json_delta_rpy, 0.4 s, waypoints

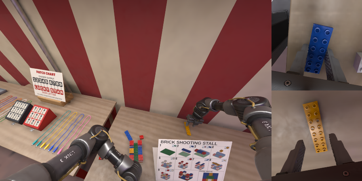R 503 -533 69, 0 0 -100, -26 -96 0, 46. L 155 28 12, 0 0 -100, 93 -37 0, 31. Base. Head -6 40. Camera 135 -9 825, 76 -8 -64, -10 -99 0

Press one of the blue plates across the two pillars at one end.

{"left": {"position": {"x": 0.2, "y": -0.2, "z": 3.9}, "rotation": {"roll": -0.2, "pitch": 0.0, "yaw": 0.2}, "grip": 0.00}, "base": {"forward": 0.2, "left": 0.0, "turn_left": 0.0}}
